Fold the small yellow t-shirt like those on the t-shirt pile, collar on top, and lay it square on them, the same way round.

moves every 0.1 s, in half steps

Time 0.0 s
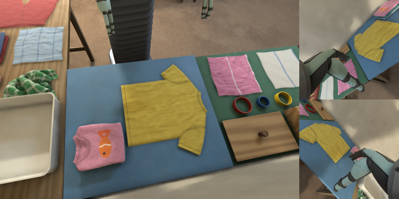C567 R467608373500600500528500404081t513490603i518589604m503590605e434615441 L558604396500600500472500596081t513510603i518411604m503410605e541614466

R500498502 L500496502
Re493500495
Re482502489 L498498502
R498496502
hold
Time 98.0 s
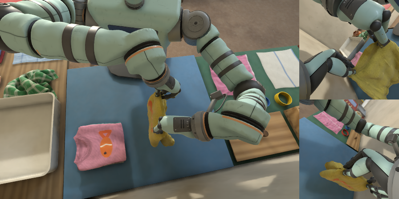C567 R515606298481598502597519486002t509527605i517539605m505544606e430562314 L515607271481598502598519498000t513470605i517456606m503458606e591611304

R472494494499496504500 L478492494499496504500
R470492492499496504500 L474492493499494504500
R465492489499496506500 L467492491497494505500
R461492488499494506500 L463492488497496507500
R458492486497494507500 L460492486497496507500
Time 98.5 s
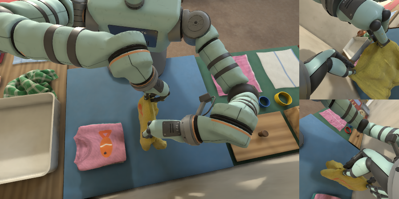C567 R506605294476597500597524490002t509527605i517539605m505544606e425563314 L507605267476597500597524502000t512470605i517456606m503458606e586612301

R454490485497494507500 L458492486497494507500
R450490486498492509500 L458490486495492507500
R448492485498492509500 L456490485496492509500
R447492483498492509500 L452492484498494509500
R447492483498492509500 L452492484498494509500
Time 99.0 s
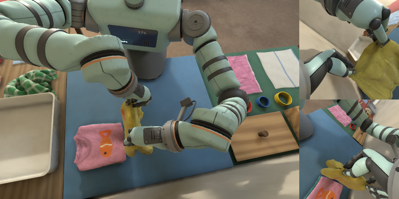C567 R492604289469595496595530497002t509527605i517539605m505544606e417563315 L495604262469595496595531507000t512470605i517456606m503458606e577613298

R448492485498494509500 L452492486498494509500
R448494487498494509500 L454494487498494509500
R450494486500494508500 L455494489497494507500
R452496488500496508500 L455494489497494507500
R453496490500496508500e479500509 L457496489500496508500
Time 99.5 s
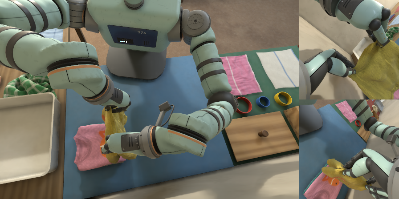C567 R478603284463593493593537501002t509527605i517539605m505544606e410564317 L482603258463593493592537512000t512470605i517456606m503458605e568614295

R451496490500496508500e479500509 L457498491500496508500
R451498490500496508500e479504507 L455498491499496506500e458512495
R449498491499496506500 L453498490499496506500
R447498491499498506500 L451498490500496508500
R449498491500498508500 L451498492498496509500
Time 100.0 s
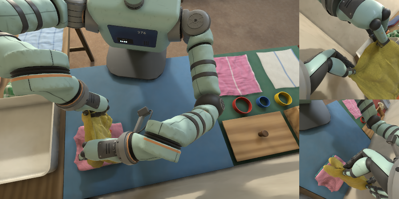C567 R464603281458590492590543504001t509527605i517539605m505544606e403565320 L468603254457590492589543515000t512470605i517456606m503458605e557616293

R448498489500498508500 L451498492497498507500
R448498489500498508500 L453496492499498506500
R449498491500496508500 L455496491500496508500
R451496492500496508500 L455498491500496508500
R456496493501498506500 L458498493499498506500
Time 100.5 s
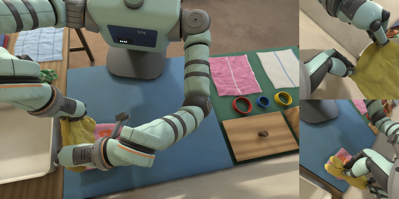C567 R450603277452587491587549507001t509527605i517539605m505544606e397566323 L455603251452587491586549517000t512469605i517456606m503458605e547616293

R458498493501498506500 L462498494499498506500
R461498492499498506500 L464498493499496506500
R466498493499498506500 L466498495
R471498496 L472496496501498504500
R473498498501498504500 L477498497501498504500
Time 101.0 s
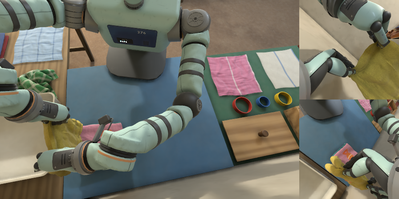C567 R439603275449585490585552508001t509527605i517539605m505544606e393567325 L445604249449585491583552519000t512469605i517456606m503458605e538615294

R477498497 L479498498499498504500
R483498497501500504500 L484498499
R485498499 L485498499500498502500
R487498499498498502500 L487498499500498502500
R489498498 L490498500
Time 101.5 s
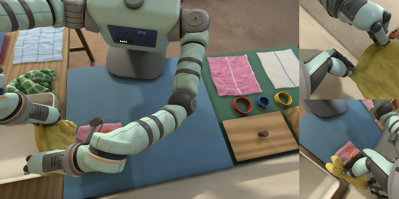C567 R434604274447584490584554509001t509527605i517539605m505544606e391568326 L440604248447584490582554520000t512469605i517456606m503458605e534614294

R492498500500498502500 L492496502500498502500
hold
R500496502 L502498502
hold
hold
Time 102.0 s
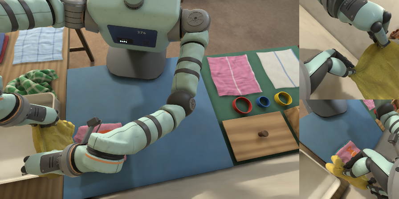C567 R433604273446584490583554510001t509527605i517539605m505544606e391568326 L439604248447584490581554521000t512469605i517456606m503458605e533614294

hold
hold
R503496503 L503496503
R505496505 L505494505
hold
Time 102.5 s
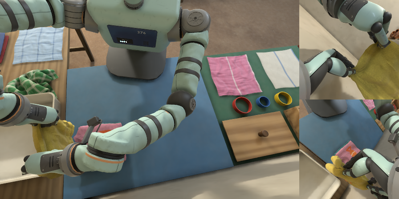C567 R433604274446584490583554510001t509527605i517539605m505544606e391568326 L440604248447584490582554520000t512469605i517456606m503458605e533614294

hold
hold
hold
hold
hold
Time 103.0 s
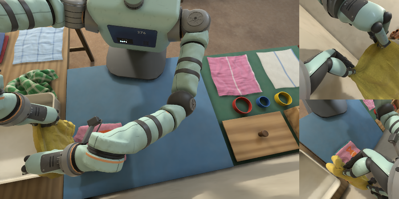C567 R433604274446584490583554510001t509527605i517539605m505544606e391568326 L440604248447584490582554521000t512469605i517456606m503458605e533614294

hold
hold
hold
hold
hold
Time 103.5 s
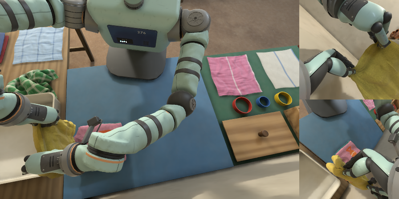C567 R433604274446584490583554510001t510527605i517539605m505543606e391568326 L440604248447584490582554520000t512469605i517456606m503458605e533614294

hold
hold
hold
hold
hold
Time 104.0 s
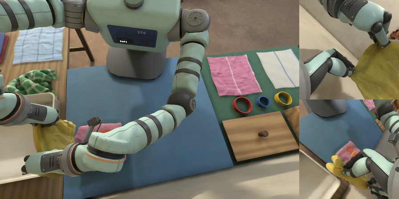C567 R433604274446584490583554510001t510527605i517539605m505543606e391568326 L440604248447584490582554520000t512469605i517456606m503458605e533614294

hold
R498508500 L494508499
R494518501 L485518499
R494520501 L484520499498500502500
R496518501 L488518501
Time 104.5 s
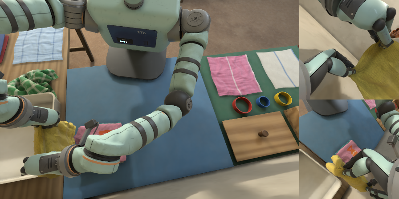C567 R432608273446584490583554510001t510527605i517539605m505543606e389570326 L436608247446583490581555520000t512469605i517456606m503458605e531616295

R498518500500500502500 L494516501
R502516502 L498516500
R504514501498500502500 L500514502500500502500
R502512502 L503514503
R507510503 L507510503
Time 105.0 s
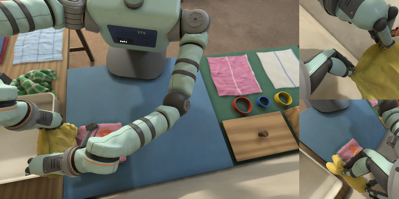C567 R432613273445583490583556510001t510527605i517539605m505543606e388572326 L436613247445583490581556520000t512469605i517456606m503458605e530619296

R511508504500500502500 L513508503498500502500
R520508506 L522506506
R526506507 L528506506
R528506506498500502500 L532508507500500502500
R532510507 L535510509
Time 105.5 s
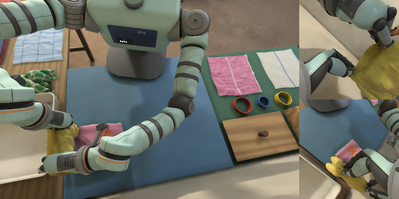C567 R437616274444582490582557510001t510527605i517539605m505543606e391573324 L442616248444582489580557520000t512469605i517456606m503458605e536624296

R537514509498500502500 L539514510500500502500
R539518510499500504500 L543518509499500504500
R545520509499500504500 L549520510
R547522510499500504500e530502479 L552524511499502504500
R545526511499500506500e534502478 L550526512499502506500
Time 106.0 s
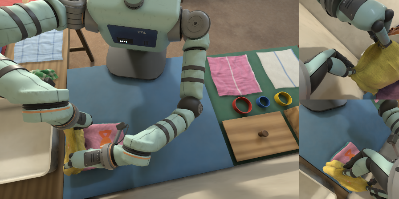C567 R449622276440580489579560509001t510527605i517539605m505543606e397573319 L454622250441580489578560519000t512469605i517456606m503458605e547634298

R543528511499500506500 L547526510500500508500
R541530510499500506500 L543530509500500508500
R539528508497500507500 L541530510499500506500
R539530508497498507500 L541532510499500506500
R537528510497498507500 L537528510499500506500
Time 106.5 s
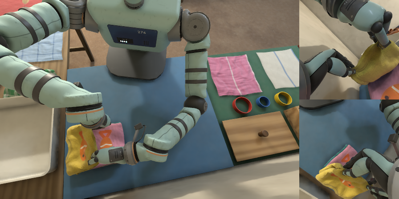C567 R460631278435575488575566509001t510527605i517539604m505543606e406575313 L465631252435575488573566519000t512469605i517456606m503458605e557645305

R522516508499500504500 L522516508499500504500
hold
R498498502
hold
hold
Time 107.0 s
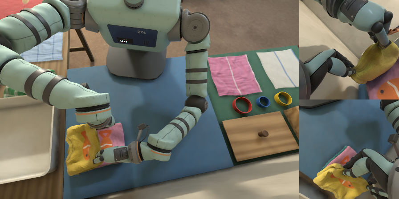C567 R461633278434574488574567508001t510527605i517539604m505543606e409576312 L467633252435575488572567519000t512469605i517456606m503458605e559648307

hold
R498496502 L500496502
L498496500
hold
hold
hold
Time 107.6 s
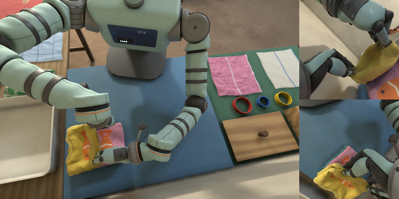C567 R461633278434574488574567508001t510527605i517539604m505543606e409576312 L467633252435575488572567519000t512469605i517456606m503458605e559648306

hold
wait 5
Le520482488
Le546454476
Le553434472
Le548428475
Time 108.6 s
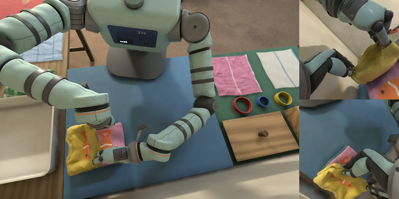C567 R461633278434575488574567508001t510527605i517539604m505543606e409576312 L467633252435575488572566519000t512469605i517456606m503458605e567639302

L501496504e536428478
L501496504500502500500e527430482
Le517436486
L500496502500500500500e508458490
Le499486496
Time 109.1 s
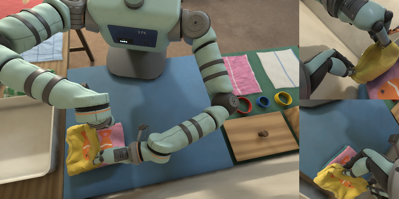C567 R461633278434574488574567508001t510527605i517539604m505543606e409576312 L467633252434574488572567519000t512469605i517456606m503458605e575621298

hold
hold
hold
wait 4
R500500502 L501498504
R509508504 L510508506
